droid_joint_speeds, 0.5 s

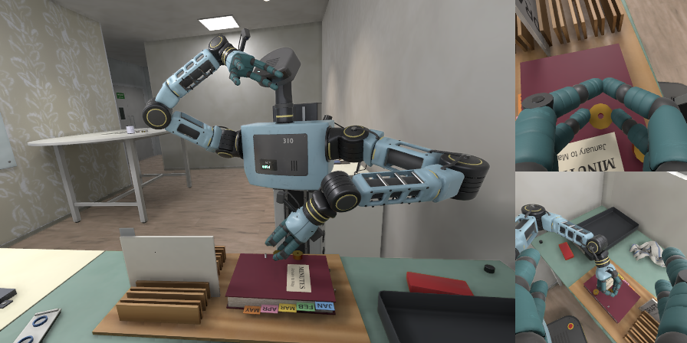R joints 121 39 -43 120 -69 80 -52, 257 3 523, 42 76 -49, 89 -44 9, 112, tips 19 -66 131, 19 66 131, -19 66 131, -19 -66 131. L joints 61 66 -69 127 -79 53 -126, 389 80 101, 5 -70 -71, -100 -7 0, 0, tips 19 7 128, 19 -5 126, -19 -18 131, -19 18 131. Torso joints 626. Base. Camera 896 298 438, -87 -43 -24, -43 90 -6

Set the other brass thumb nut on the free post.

[0.00, 0.00, 0.00, 0.00, 0.00, 0.00, 0.00, 0.00, 0.000, 0.000, 0.000, 0.000, 0.000, 0.000, 0.000, 0.000, 0.000, 0.000, 0.000, 0.000, -0.03, -0.18, -0.06, -0.01, -0.12, 0.02, 0.04, 0.93, -0.001, 0.017, 0.007, 0.000, -0.026, 0.013, 0.000, -0.027, 0.014, 0.000, 0.027, 0.012, 0.000, 0.000, 0.000, 0.000]
